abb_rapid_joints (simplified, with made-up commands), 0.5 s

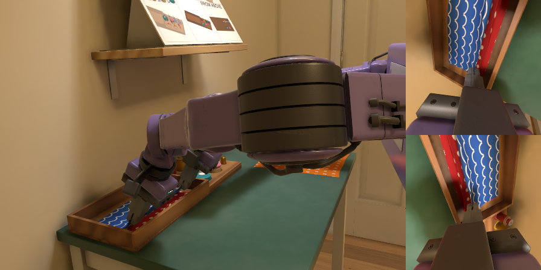R joints 84 12 88 84 -95 -99 24, 591 12 44, 48 -8 -87, 86 -14 49, 2. L joints 101 47 67 97 -90 -62 -25, 624 201 43, 48 -8 -87, -86 15 -49, 2. Torso joints 648. Base. Camera 252 758 373, 34 -91 -24, -94 -34 -5
T_ROB_R: MoveAbsJ [83.7,12.2,88.2,83.5,-94.7,-98.8,24.0], v10, fine, tool0;
T_ROB_R: g_MoveTo 1.9;
T_ROB_L: MoveAbsJ [100.7,47.0,67.3,97.3,-90.1,-61.8,-24.7], v10, fine, tool0;
T_ROB_L: g_MoveTo 1.9;
Set_torso [648.2];
Set_base [0.0,0.0,0.0];

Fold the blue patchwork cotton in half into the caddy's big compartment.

T_ROB_R: MoveAbsJ [83.6,12.1,88.1,83.6,-93.6,-98.9,24.1], v20, fine, tool0;
T_ROB_R: g_MoveTo 0.0;
T_ROB_L: MoveAbsJ [100.8,47.1,67.0,97.6,-88.9,-62.4,-24.9], v20, fine, tool0;
T_ROB_L: g_MoveTo 0.0;
Set_base [-0.2,0.0,0.0];
